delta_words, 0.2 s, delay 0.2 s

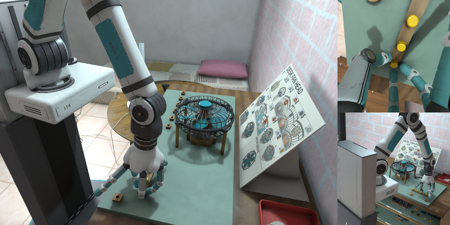R -77 524 453, -11 99 -8, 64 1 -77, 23, tips 0 -19 146, 113 -36 129, 11 16 146, -12 16 146, -113 -37 129. Base. Camera 567, 0 52 85, 100 0 0

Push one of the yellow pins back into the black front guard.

R right 0 close 10t500505500i500500500m498496500r503497500l500500500 B500500500
